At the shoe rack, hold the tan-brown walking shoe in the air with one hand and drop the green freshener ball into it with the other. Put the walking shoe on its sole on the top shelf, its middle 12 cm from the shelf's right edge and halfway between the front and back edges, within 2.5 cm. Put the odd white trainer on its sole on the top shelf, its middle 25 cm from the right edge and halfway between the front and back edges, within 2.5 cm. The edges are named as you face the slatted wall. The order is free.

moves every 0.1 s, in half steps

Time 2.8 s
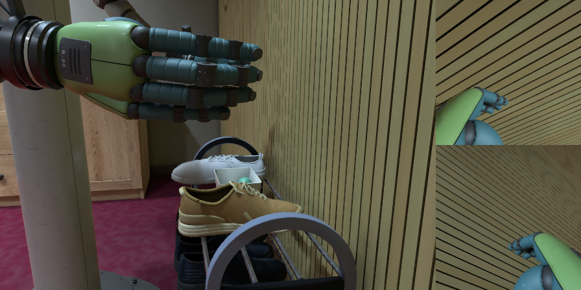C513 R500495330586504551549516415096t515488623i521606624m504606625r487607622l472604602e378448343 L508488484532491406406487469096t515512623i521394624m504394625r487393622l472396602e408437540

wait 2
Ri501500500r500489501l500498501
Ri502500500m501500500r500458494l502476507
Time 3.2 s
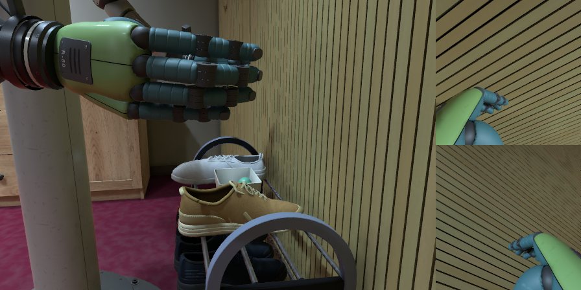C513 R500495330586504551549516415096t515488623i521606624m504606625r487604622l472604603e378448343 L508488484532491406406487469096t515512623i521394624m504394625r487393622l472396602e408437540

Ri502500500m502500500r502437467l506446496
Rm502500500r503449447l507439468
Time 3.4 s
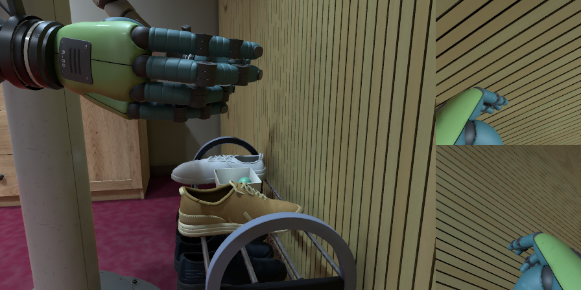C513 R500495330586504551549516415096t515488623i523605624m505606625r488563614l474577609e378448343 L508488484532491406406487469096t515512623i521394624m504394625r487393622l472396602e408437540

Rr502476456l505461455
Rr501496479l501489465
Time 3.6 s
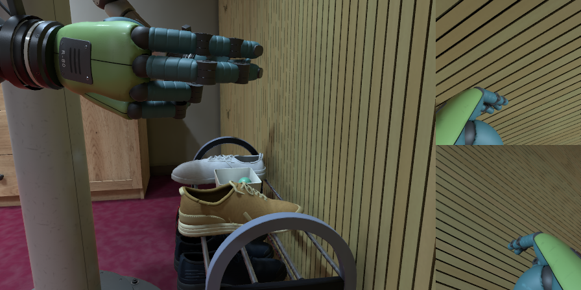C513 R500495330586504551549516415096t515488623i523606624m506606625r490540580l478541587e378448343 L508488484532491406406487469096t515512623i521394624m504394625r487393622l472396602e408437540

Rl500501483
Rr500500498 Lt502499500i500501500m500501500r500501500l500501500
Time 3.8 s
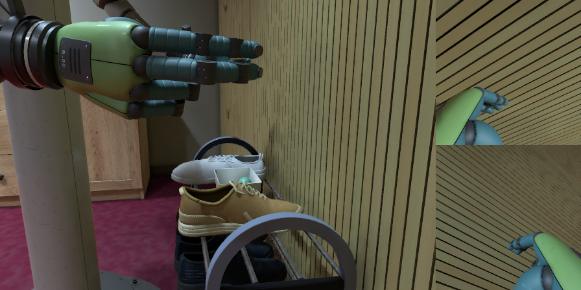C513 R500495330586504551549516415096t515488623i523606624m506606625r490539570l478539564e378448343 L508488484532491406406487469096t515512623i521394624m504394625r487393622l472396602e408437540

Rr500501496l501500497 Lt499488501m500515501r500510502l500510505
Lt498482502i501509502m500516501r499516503l497514506
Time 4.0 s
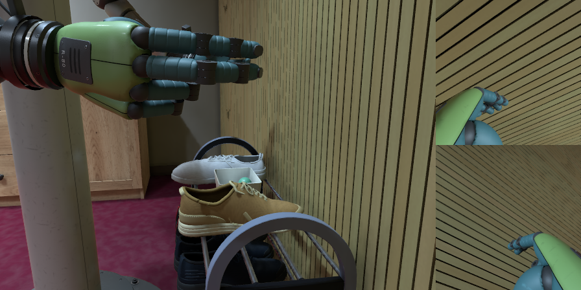C513 R500495330586504551549516415096t515488623i523606624m506606625r490539568l479539560e378448343 L508488484532491406406487469096t516509624i521396624m504398626r487396622l472398604e408437540

Rr500500498 Lt499479501i500512503m500516500r497516502l496514506
Rr500500499 Lt500484500i500512502m500515499r497516501l497515504
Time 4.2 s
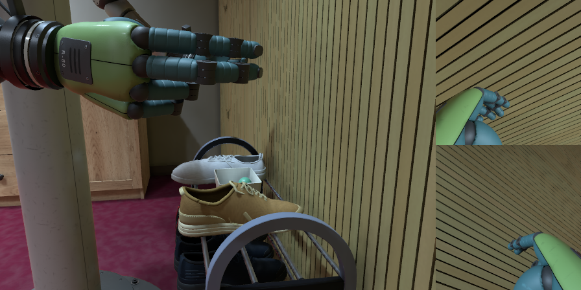C513 R500495330586504551549516415096t515488623i523606624m506606625r490540567l479539560e378448343 L508488484532491406406487469074t514495625i522402626m504410626r486408624l469409608e408437540

Li500508501r498516500l498515503
Li500505500r500516499l499515502
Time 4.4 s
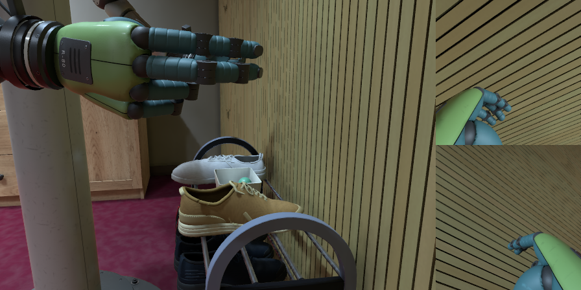C513 R500495330586504551549516415096t515488623i523606624m506606625r490540566l479539560e378448343 L508488484532491406406487469058t515487625i521409627m504419625r484417624l468419611e408437540

Li500505500r502515498l501514501
Li500505500r502515497l504513500
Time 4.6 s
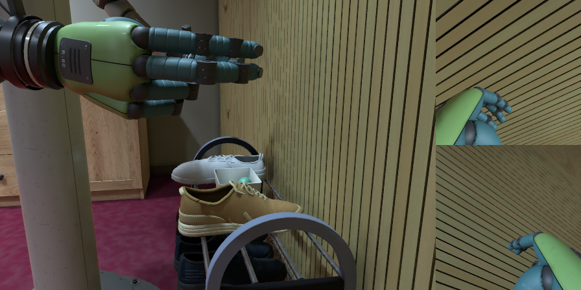C513 R500495330586504551549516415096t515488623i523606624m506606625r490540566l479539560e378448343 L508488484532491406406487469055t515486624i521411627m504420625r485425624l467425611e408437540

Li500505499r502515496l505513499
Li500504499r502514495l505512498
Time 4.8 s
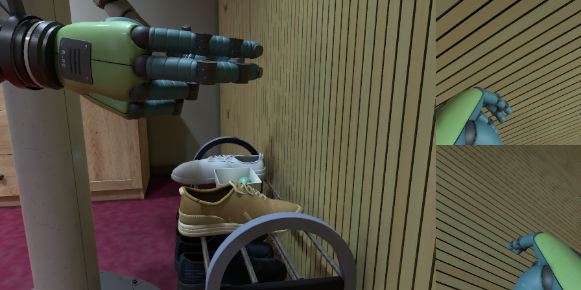C513 R500495330586504551549516415096t515488623i523606624m506606625r490540566l479539560e378448343 L508488484532491406406487469053t515485625i521415627m504420625r486437621l471436611e408437540

Li500504499r502514494l505512497
Li500504499r502513493l505512496
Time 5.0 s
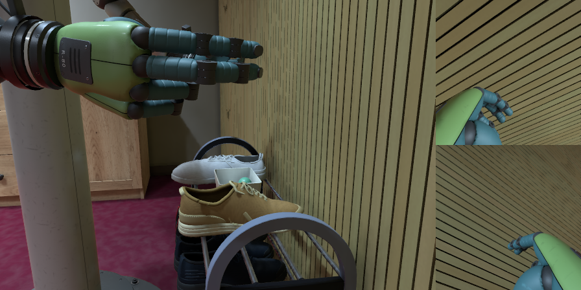C513 R500495330586504551549516415096t515488623i523606624m506606625r490540566l479539560e378448343 L508488484532491406406487469051t515485625i521418626m504420625r488446617l474444610e408437540

Ll503508497
Re500496492 Lr501508495l503508497
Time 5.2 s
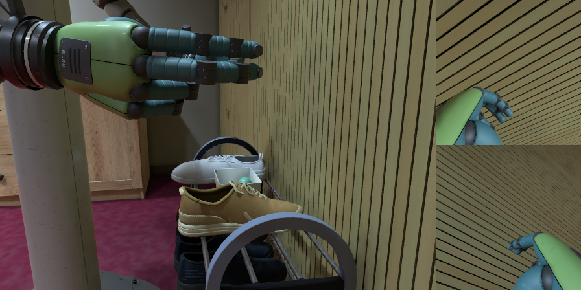C513 R500495330586504551549516415096t515488623i523606624m506606625r490540566l479539560e378448343 L508488484532491406406487469050t515485625i521420625m504420625r489454613l476451607e408437540

Re502492477 Lr501508494l503507496
Re504488469 Lr501508494l503507496
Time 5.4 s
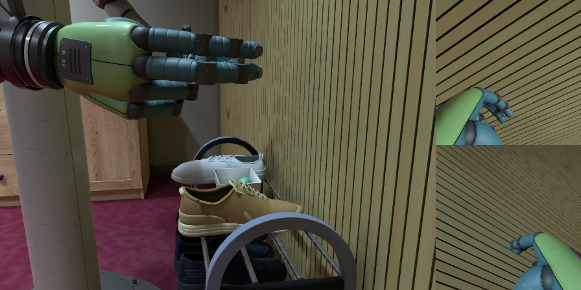C513 R500495330586504551549516415096t515488623i523606624m506606625r490540566l479539560e378447341 L508488484532491406406487469050t515485625i521421625m504420625r489458610l478455605e408437540

Re506486467 Lr501507494l503507496
Re507484466 Lr501507494l503507495
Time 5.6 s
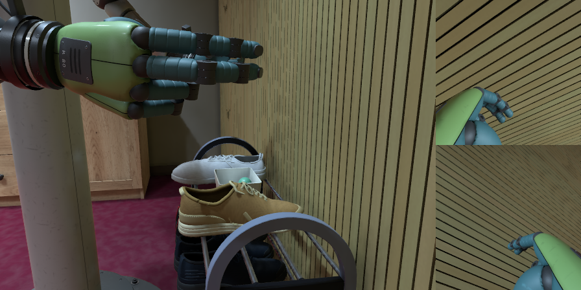C513 R500495330586504551549516415096t515488623i523606624m506606625r490540566l479539560e378445338 L508488484532491406406487469050t515485625i521421625m504420625r490463606l479459603e408437540

Re510482463 Lr501506493l503506495
Re511482461 Lr501506493
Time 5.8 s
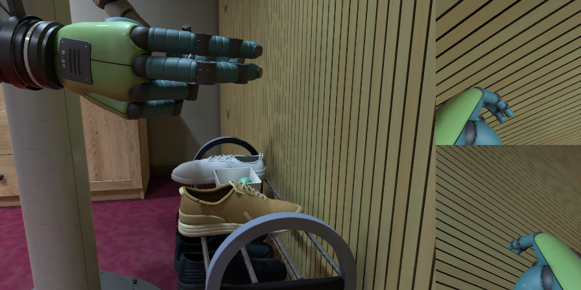C513 R500495330586504551549516415096t515488623i523606624m506606625r490540566l479539560e379443334 L508488484532491406406487469050t515485625i521421625m504420625r490466603l480463600e408437540

Re514480461 Lr501506493l503503497
Re517480461 Lr501505493l502502497
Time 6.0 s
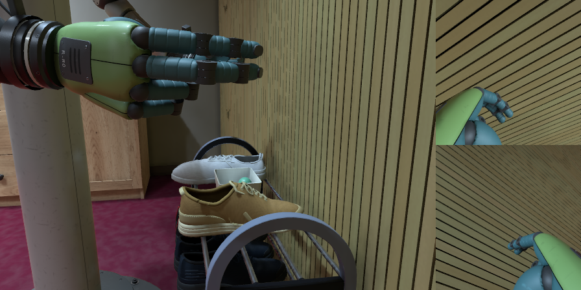C513 R500495330586504551550516415096t515488623i523606624m506606625r490540566l479539560e380441329 L508488484532491406406487469050t515485625i521421625m504420625r491470598l481466597e408437540

Re520478461 Lr500504494
Re522478461 Lr500503495l502500498
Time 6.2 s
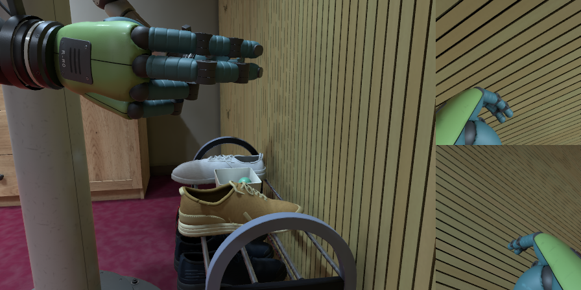C513 R500495330586504551550516415096t515488623i523606624m506606625r490540566l479539560e382439325 L508488484532491406406487469050t515486624i521421625m504420625r492473594l481468595e408437540

Re527476459 Lr500502495l502500498
Re528474461 Ll502500498
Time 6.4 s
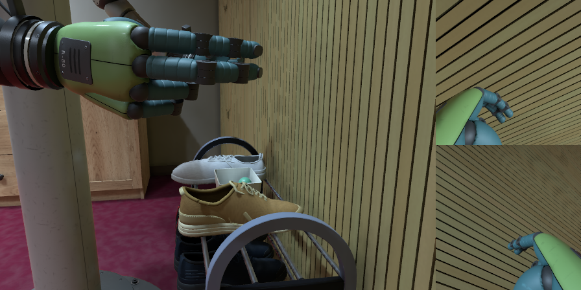C513 R500495330586504551550516415096t515488623i523606624m506606625r490540566l479539560e385437321 L508488484532491406406487469050t515486624i521421625m504420625r491474592l481468594e408437540

R500500497e531476463 Lr500501496l502500498
Re534476466 Lr500500496l503500498
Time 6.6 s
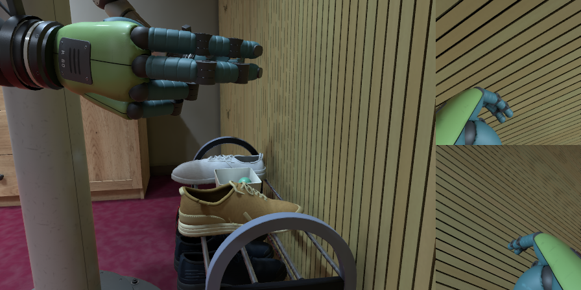C513 R500495330586504551550516415096t515488623i523606624m506606625r490540566l479539560e388434317 L508488484532491406406487469050t515486624i521421625m504420625r492474590l481469592e408437540

R500500500e537476466 Ll503500497
R500502503499500501500t500504501i500493501m500496500e533480473 L500502500501500499500r500500497
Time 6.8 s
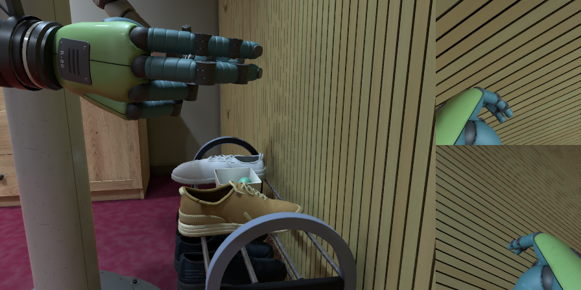C513 R500495330586504551550516415096t515488623i523606624m506606625r490540566l479539560e392431313 L508488484532491406406487469050t515486624i521421625m504420625r492474588l482469590e408437540

R497504506496498502500t500509501i500488501m500491500e518490487 L501504499506502497500r500500496l502500497
R496506510493496502500t500511501i501486501m500488500e506498497 L501508496510506495500l502501497
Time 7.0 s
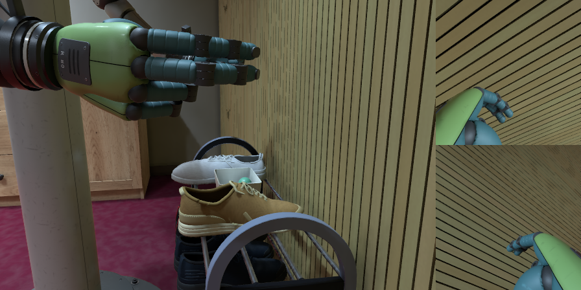C513 R500495330586505551550515415093t515492624i523598625m506602625r490540566l479539560e394430311 L508488484531492405405489470050t515486624i521421625m504420625r492474586l482469589e409437540

R496510516490496502500t500513500i501488500m500488500 L503514494515508492500r500500497l502501497
R497512521489494503500t500512500i500489500m500488500 L503518494521510489500r500500497l503500497
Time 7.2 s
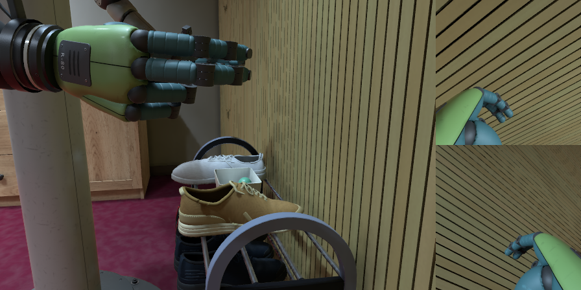C513 R500497332585508552551512415077t515500624i524590626m506594625r490540566l479539560e395430312 L508490483528496404404493472050t515486624i521421625m504420625r492474584l481470587e410437540

R493516526486492503500t500513500i500489500m500488500 L502522491525512488500r500500497l503500497
R490518532480490504500t500514500i500489500m500488500 L502524489526514486500r500499497l502500497
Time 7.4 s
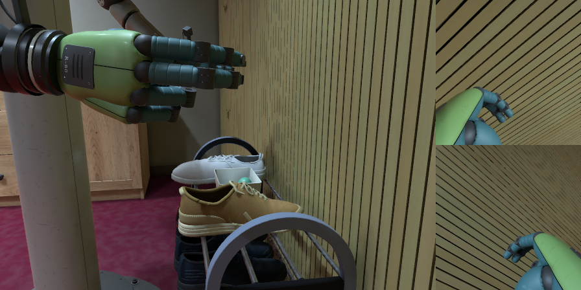C513 R499498335583511554553509416062t515507624i524583626m506587625r490540566l479539560e394431312 L508492482524504403403500476050t515486624i521421625m504420625r492474582l482470585e412437540

R489522536479490505500t500512500i500488500m500488500 L502526489529514486500r500499497l502500497
R490522537478490507500t500510500i500495500m500489500 L505524488530514485500r499499497l502500497
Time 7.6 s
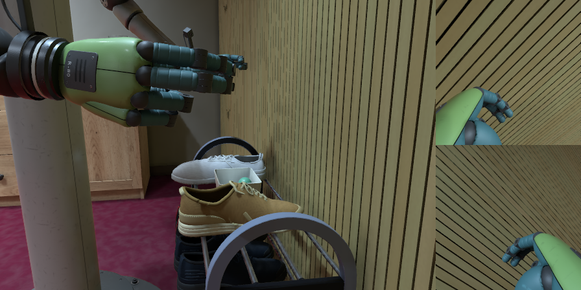C513 R498501339581518556556503418047t515516624i524576626m506579625r490540566l479539560e394432313 L508496481519513403402508482050t515486624i521421625m504420625r492473580l482471584e415438540

R492522539478488507500t500502500i500495500m500495500 L504524487530514485500r499499497l502500497
R492522539478488504500t500502500m500496500 L502524489528514485500r499499497l502500497
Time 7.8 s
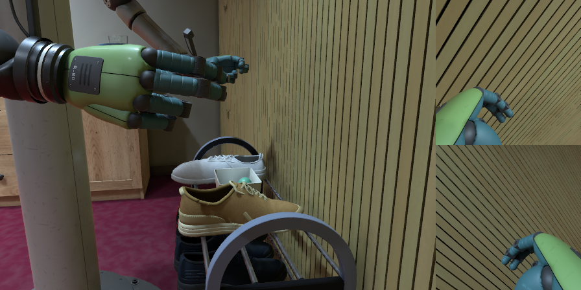C513 R497504343578525558560497420039t515520624i524573626m506573625r490540566l479539560e394433314 L508499479515523404402516488050t515486624i521421625m504420625r492473578l482471582e417438540

R489522539478488504500t500499500i500498500m500499500 L502526489528514485500r500499497l502500497
R489522539478490507500t500507499i499496499m500496499r500501499l500500499 L504526487529514486500l502500497
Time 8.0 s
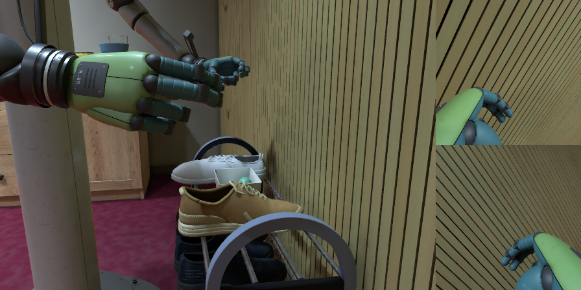C513 R495506347575531559564492423037t515520624i524571626m506572625r490540566l479539560e394434315 L508502478512532406403522495050t515486624i521421625m504420625r491472576l482471580e420438540

R489522539478490507500t500503500i500500499m500499500r500501500l500500499 L504524487529514486500r500499498l502500497
R490522537476488505500t500505499i500498499m500497499r500500499 L501524487529514486500r500499498l502500497
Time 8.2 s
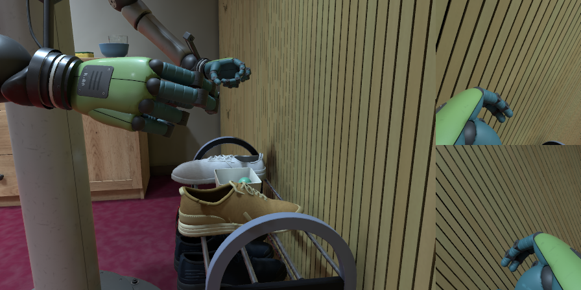C513 R494509352572538558567487427032t515523624i523569625m506570625r490540566l479539559e393435317 L509505477509542410404528503050t515486624i521421625m504420625r492472575l482471579e422439540

R490522537476488505500t500499500i500502500m500501500r500500501l500500501 L501524487530514485500r499498498l502500497
R492522539479488505500 L502524486529514483500r499498498l502500497
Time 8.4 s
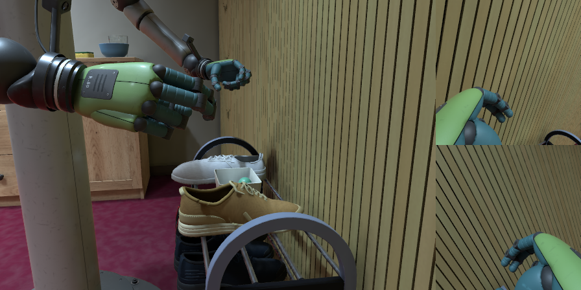C513 R493512356568545558570482431031t515524624i524570625m506570625r490540566l479539559e393436318 L509508476507552415406533512050t515486624i521421625m504420625r492471573l482471577e423439541

R490522540479490505500e503510511 L502526486528514485500r499498498l502499497
R490522540476490505500i500501501e502510513 L502526486529514486500r500499498l502499497
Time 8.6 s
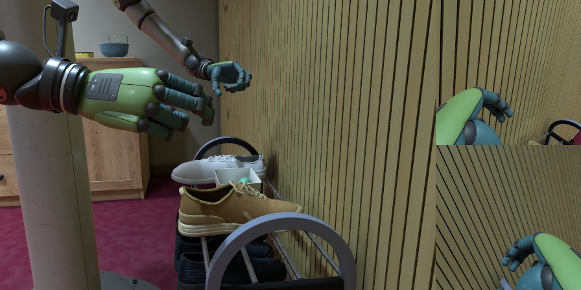C513 R492515360565550557573478436033t515523624i523571625m506571625r490540566l479539560e393437319 L509511474506560420409537520050t515486624i521421625m504420625r491470571l482471576e425439540

R492522539476488505500e496512516 L501526487529514486500r500499497l502499497
R489524539478488507500e495514517 L502524486529514486500r500499498l502500497
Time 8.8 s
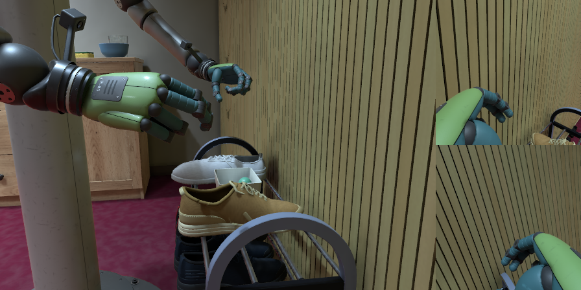C513 R491517365561557555577474441034t515523624i523572626m506571625r490540567l479539560e393439321 L509514473506568427413539529050t515486624i521421625m504420625r491469570l482470574e427439540

R489522539479490505500 L501524484529514486500r499498498l501500497
R490522540479490505500 L501526484529514483500l501499497
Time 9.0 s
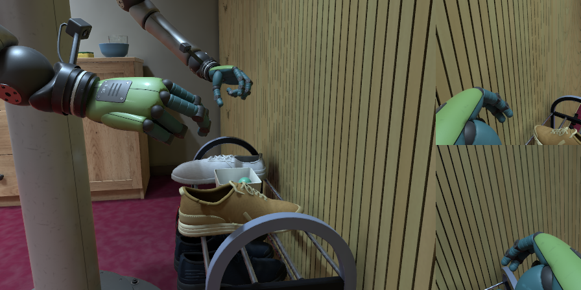C513 R490520369558562552579471447034t515523624i523572626m506571625r490540567l479539560e393440323 L509517472506575435417540538050t515486624i521421625m504420625r491468568l482470572e428439540

R490524540476488505500 L501526484529514483500
R490522540476488505500 L501526484529514486500l502499497
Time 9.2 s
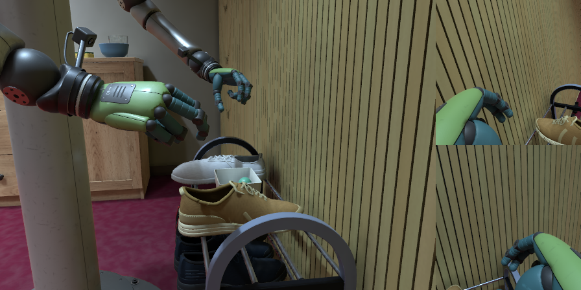C513 R488523373554568549582468453034t515523624i523572626m506571625r490540567l479539560e392442326 L509521470508582443422541547050t515486624i521421625m504420625r491467567l481470571e430439539

R490522540478488507500 L501526484529516486500
R490522540479490505500 L501526484528514485500l501499497
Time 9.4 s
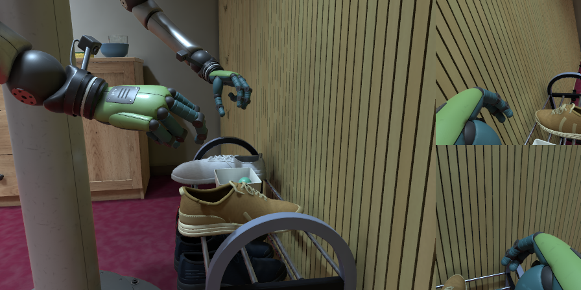C513 R487525377550573545585467460034t515523624i523572626m506571625r490540567l479539560e391444329 L509524469510587452427539556050t515486624i521421625m504420625r491467567l481469570e432439539

R489524542476490505500 L501528484528514485500l501499497
R489524542476488505500 L499528483530514485500
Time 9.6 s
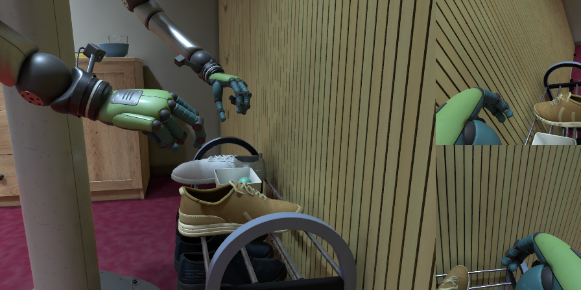C513 R486528382547578540587465466034t515523624i523572626m506571625r490540567l479539560e390446332 L510527468513591460432537564050t515486624i521421625m504420625r491467567l481469568e434440538

R490522540478488507500 L499528486530514485500l501499497
R490524540478488507500 L498526485529514486500
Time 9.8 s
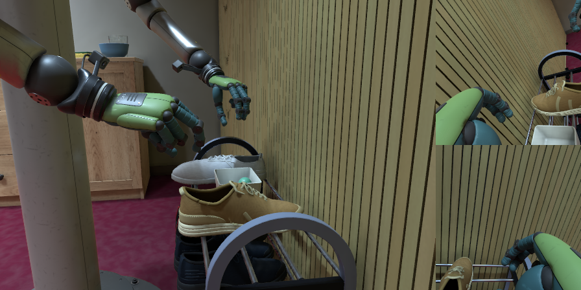C513 R485531386544583536589465473034t515523624i523572626m506571625r490540567l479539560e390448336 L510530466517594471438533571050t515486624i521421625m504420625r491467567l481469567e436440538

R489524542478488504500 L498528485529514486500l501499497
R490524540478490504500e503514532 L499528483528514485500l501499498
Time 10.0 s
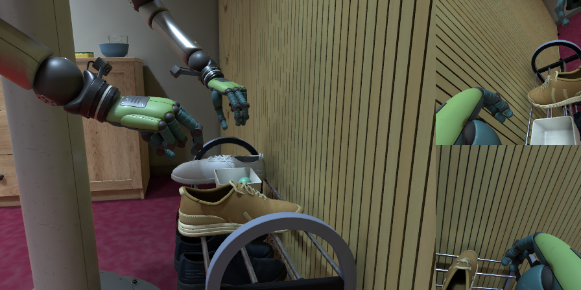C513 R484534390541586531591464480034t515523624i523572626m506571625r490540567l479539560e389449340 L510533465521596480444528578050t515486624i521421625m504420625r491467567l481468565e440440537

R490524540476490505500 L499528483528514485500l501499498
R490524540476488505500 L499530483529514486500l501498498
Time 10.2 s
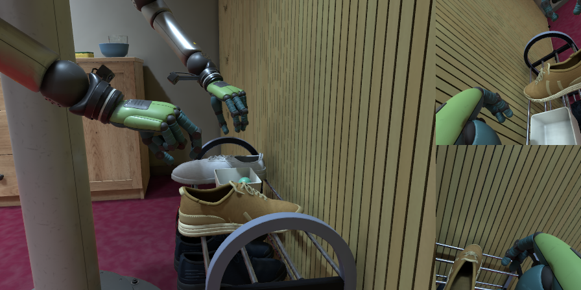C513 R483536395538589524592464487034t515523624i523572626m506571625r490540567l479539560e390451343 L510537463526596489450523583050t515486624i521421625m504420625r491467567l480468564e443440536

R488524540478488507500 L499530486529514486500
R489524542478490507500 L499530486529514486500e559492483
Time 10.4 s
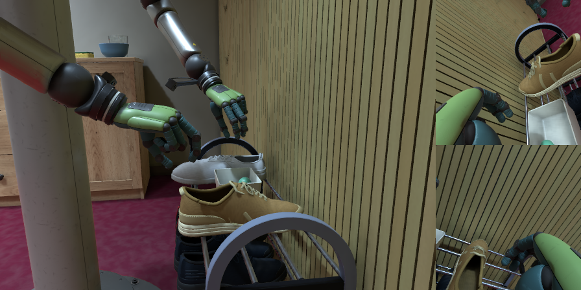C513 R482539398536591520593465492034t515523624i523572626m506571625r490540567l479539560e390452347 L510539462529596496454518587050t515486624i521421625m504420625r491467567l480467563e449440534

R490522540479490505500 L498530485529514486500l501500499e557496476
R493520534480490504500 L499528486528514485500e547500473
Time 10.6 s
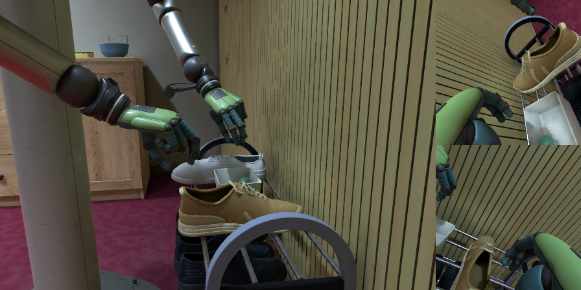C513 R480542403532594512595468500034t515523624i523572626m506571625r490540567l479539560e391454351 L510543461536593506461509592050t515486624i521421625m504420625r491467567l480466563e455439532

R494516527483492504500 L498524490525512488500e531504472
R494512521489494503500 L500520492521510489500e522506474
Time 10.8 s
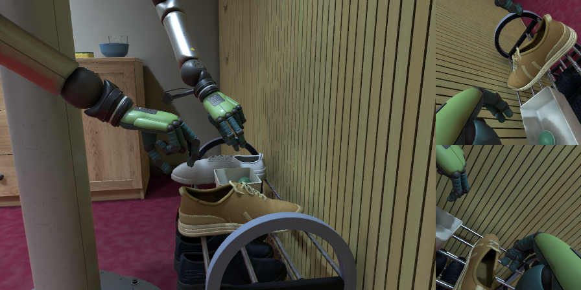C513 R480544406531595507595469505034t515523624i523572626m506571625r490540567l479539560e392455354 L510546460542590513465502594050t515486624i521421625m504420625r491467567l480467562e458440528

R495510517492496503500 L498516493515508492500
R498508511493496502500 L498512493510506495500
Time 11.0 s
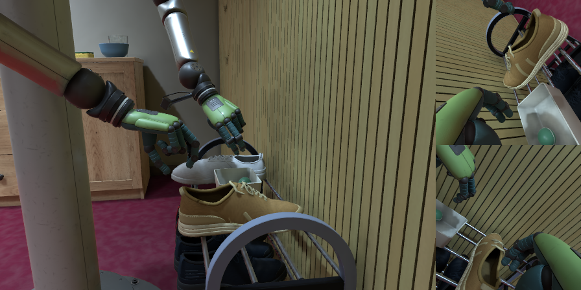C513 R479545407530595505595470507034t515523624i523572626m506571625r490540567l479539560e393455356 L510547459545588517468498595050t515486624i521421625m504420625r491467567l480467562e460441526

R497504506
hold
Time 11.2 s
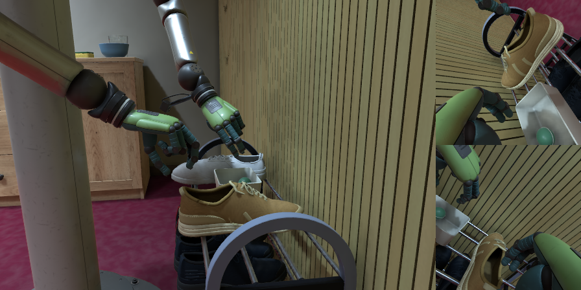C513 R479545408529596503595471509034t515523624i523572626m506571625r490540567l479539560e393455357 L510548459546587519469496595050t515486624i521421625m504420625r491467567l480467562e460441525

L501498499500500500500
hold
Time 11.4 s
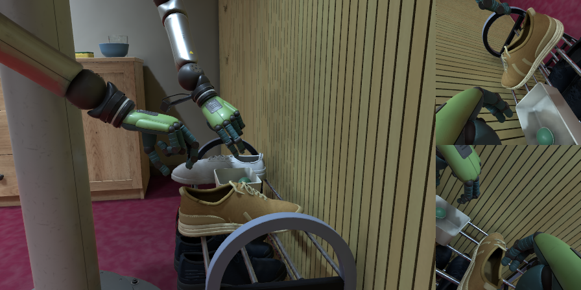C513 R479545408529596503595471509034t515523624i523572626m506571625r490540567l479539560e393455357 L510548459546587519469496595050t515486624i521421625m504420625r491467567l480467562e460441525

L500500500
R500502500 L500504500
